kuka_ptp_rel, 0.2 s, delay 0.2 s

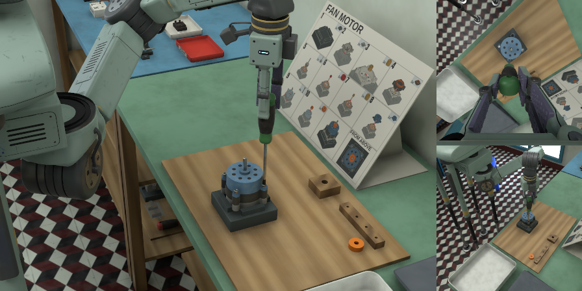R joints -55 110 56 108 58 113 152, 596 -29 275, 0 0 -100, 62 78 0, 31. Torso joints 602. Base. Camera 122 -944 864, 32 77 -55, 92 -38 0

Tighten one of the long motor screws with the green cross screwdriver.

PTP_REL {A1 -2.14, A2 3.75, A3 1.73, A4 -0.59, A5 -2.34, A6 -2.97, A7 -12.80}
GRIP(22.0)
SET_torso({t1 -1.2})
